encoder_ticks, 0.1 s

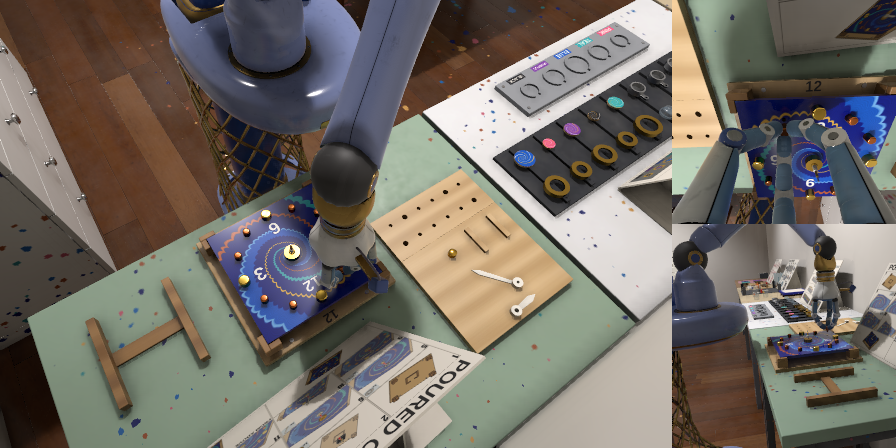R joints -24 51 -53 109 55 50 64, 487 -120 77, 0 1 -100, -53 -84 -1, 7, tips 0 -11 146, 11 6 146, -10 6 146. Torso joints 586. Base. Camera 721 -294 715, -41 29 -86, 55 83 1
1777,2629,1443,3286,2671,2619,2774,7,0,-11,146,11,6,146,-10,6,146,586,0,0,2048

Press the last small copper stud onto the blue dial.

1777,2629,1443,3287,2672,2617,2775,0,0,-3,142,1,0,140,0,0,140,586,0,0,2048
